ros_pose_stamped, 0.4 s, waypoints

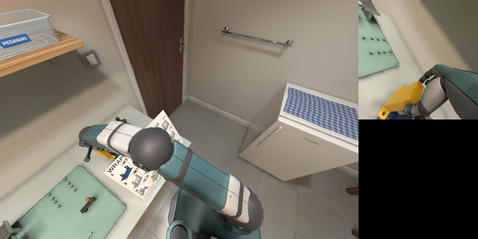R 181 701 170, 12 -1 -99, 3 100 -1, 37, tips 16 11 124, 15 81 125, 7 45 63. Base. Camera 12 189 803, 59 13 -80, 21 -98 0
pose: {position: {x: 0.1814, y: 0.7005, z: 0.1696}, orientation: {x: 0.014, y: 0.998, z: -0.006, w: 0.058}}
gripper: {position: 0.0369}
thumb: {thumb_x: 0.0159, thumb_y: 0.0111, thumb_z: 0.1243}
index: {index_x: 0.0152, index_y: 0.0811, index_z: 0.1254}
middle: {middle_x: 0.0067, middle_y: 0.0448, middle_z: 0.0630}
base: {forward: 0.0000, left: 0.0000, turn_left: 0.000}

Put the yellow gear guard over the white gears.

pose: {position: {x: 0.1976, y: 0.6999, z: 0.1682}, orientation: {x: 0.018, y: 0.998, z: -0.005, w: 0.062}}
gripper: {position: 0.0217}
thumb: {thumb_x: 0.0160, thumb_y: 0.0223, thumb_z: 0.1233}
index: {index_x: 0.0162, index_y: 0.0707, index_z: 0.1247}
middle: {middle_x: 0.0067, middle_y: 0.0448, middle_z: 0.0635}
